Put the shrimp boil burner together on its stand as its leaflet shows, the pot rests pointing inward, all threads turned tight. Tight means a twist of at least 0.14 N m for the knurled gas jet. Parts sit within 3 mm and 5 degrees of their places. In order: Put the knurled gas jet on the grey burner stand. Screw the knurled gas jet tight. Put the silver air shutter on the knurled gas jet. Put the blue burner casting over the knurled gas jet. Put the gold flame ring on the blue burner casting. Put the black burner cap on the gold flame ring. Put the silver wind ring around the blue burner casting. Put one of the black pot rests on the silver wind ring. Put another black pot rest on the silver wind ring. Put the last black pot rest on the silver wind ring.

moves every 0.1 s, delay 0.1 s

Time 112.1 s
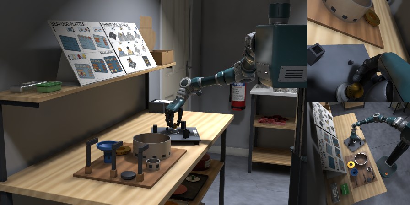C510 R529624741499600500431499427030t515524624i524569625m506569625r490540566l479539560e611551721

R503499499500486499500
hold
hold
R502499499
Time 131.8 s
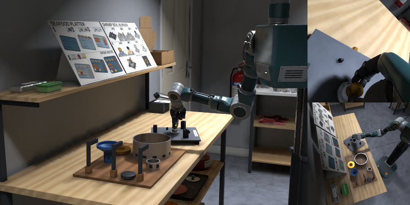C510 R529624740499600500528501596018t516531624i524564625m506564625r490542556l478542551e600587685

Rt500501500i500501500m500501500
Rt500499500i500501500m500501500
Rt500499500i500502500m500502500
Rt500499500i500502500m500503500
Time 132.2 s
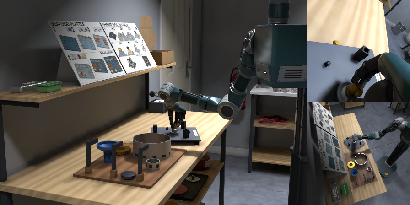C510 R529624740500600500559500581022t516529625i524565625m506565625r490542556l478542551e589586683

R500499499500498500500t500498499i499503500m500504500
R500499500500483500500t500497499i499503500m500502500
R501499500500462500500t499497500i500501500r500499502l500499501
R502499499500449500500r500497503l501498503
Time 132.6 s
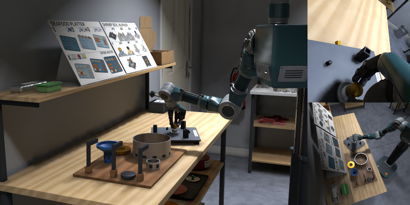C510 R529624740500600500550500586027t516527624i523569625m506569625r490542556l478542551e592587684

R502498498501446500500r500498506l501498506e558491523
R501498498501445500500l500499503
R501499498500445500500i500501500r500500503l500500502
R501499498500445501500m500501500r500500502l500500502e544466533
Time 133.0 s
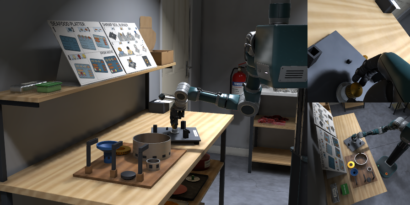C510 R529624740501600500475500597029t516525625i524569625m506569625r490540562l478540555e615583693

R501499498500446501500r500500502
R501499498500450501500r500500502
R500499499500455501500r500500502l500500502
R500499499499459501500r500500502
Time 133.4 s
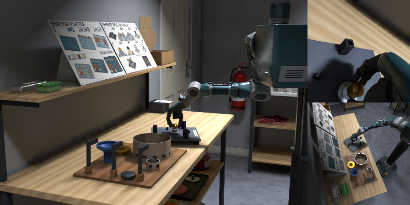C510 R530624740501600500414501551030t516525625i524570625m506570625r490540564l478540557e630567708

R501499500499461501500e491468523
R501498501500463501500
R500498501500462501500l501499501
R500498500500458500500
